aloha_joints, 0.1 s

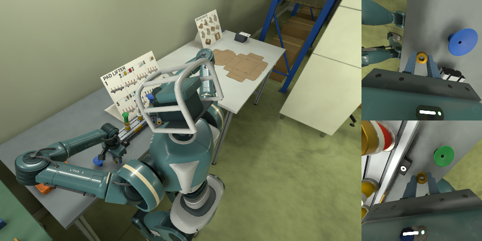R joints -47 132 36 132 -81 59 -71, 335 -224 858, 0 0 -100, -66 -75 0, 27. L joints 109 35 -114 129 -85 71 4, 324 106 857, 0 0 -100, 100 7 0, 27. Torso joints 310. Base. Camera -224 419 1734, 38 -60 -71, -80 -59 7
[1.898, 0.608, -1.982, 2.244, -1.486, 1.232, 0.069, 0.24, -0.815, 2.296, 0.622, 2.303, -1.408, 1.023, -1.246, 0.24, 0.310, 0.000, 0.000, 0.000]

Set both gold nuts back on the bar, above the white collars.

[1.970, 0.614, -1.936, 2.233, -1.382, 1.273, 0.417, 0.00, -0.773, 2.310, 0.748, 2.236, -1.256, 1.141, -1.594, 0.00, 0.309, 0.000, 0.000, 0.000]
